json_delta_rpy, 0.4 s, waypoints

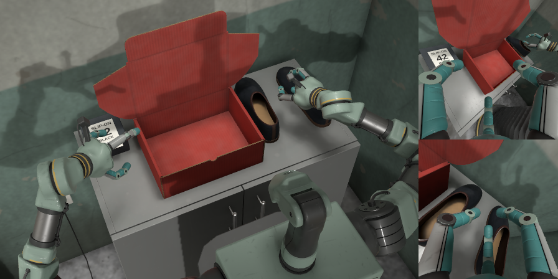R 608 -326 145, 87 7 -48, 12 -99 8, 34, tips 0 -25 147, 22 13 147, -22 13 147. L 510 215 262, 53 -68 -50, -20 -68 71, 100, tips 0 58 147, 50 -29 147, -50 -29 147. Base. Camera -324 308 1302, 57 -23 -79, -40 -92 -2

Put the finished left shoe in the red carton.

{"right": {"position": {"x": -8.5, "y": 42.3, "z": 1.4}, "rotation": {"roll": -9.9, "pitch": 9.1, "yaw": 2.1}, "thumb": {"thumb_x": 0.0, "thumb_y": 0.1, "thumb_z": -0.4}, "index": {"index_x": 0.2, "index_y": 0.2, "index_z": 0.1}, "middle": {"middle_x": -0.2, "middle_y": 0.2, "middle_z": 0.1}}, "left": {"position": {"x": 0.0, "y": 0.2, "z": 0.2}, "grip": 0.71, "thumb": {"thumb_x": 0.0, "thumb_y": -0.6, "thumb_z": 0.1}, "index": {"index_x": 0.3, "index_y": -0.2, "index_z": 0.0}, "middle": {"middle_x": -0.3, "middle_y": -0.2, "middle_z": 0.0}}, "base": {"forward": 0.1, "left": 0.0, "turn_left": 0.0}}
